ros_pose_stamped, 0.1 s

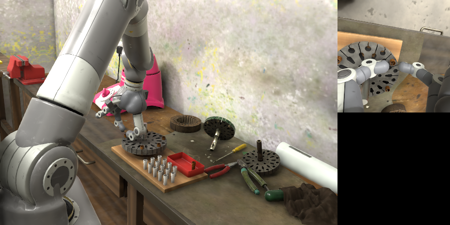R 402 489 69, -7 20 -98, -30 93 21, 18, tips 0 -22 158, 30 122 159, 0 20 160, -30 125 157. Camera -4 -672 611, 41 84 -35, 91 -42 5
pose: {position: {x: 0.4017, y: 0.4888, z: 0.0688}, orientation: {x: 0.156, y: -0.982, z: -0.103, w: 0.019}}
gripper: {position: 0.0181}
thumb: {thumb_x: 0.0000, thumb_y: -0.0217, thumb_z: 0.1582}
index: {index_x: 0.0303, index_y: 0.1220, index_z: 0.1594}
middle: {middle_x: 0.0000, middle_y: 0.0197, middle_z: 0.1599}
ring: {ring_x: -0.0303, ring_y: 0.1249, ring_z: 0.1566}

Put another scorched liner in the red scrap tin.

pose: {position: {x: 0.4026, y: 0.4885, z: 0.0636}, orientation: {x: 0.156, y: -0.982, z: -0.103, w: 0.019}}
gripper: {position: 0.0092}
thumb: {thumb_x: 0.0000, thumb_y: -0.0176, thumb_z: 0.1581}
index: {index_x: 0.0303, index_y: 0.1246, index_z: 0.1569}
middle: {middle_x: 0.0000, middle_y: 0.0156, middle_z: 0.1599}
ring: {ring_x: -0.0303, ring_y: 0.1250, ring_z: 0.1565}
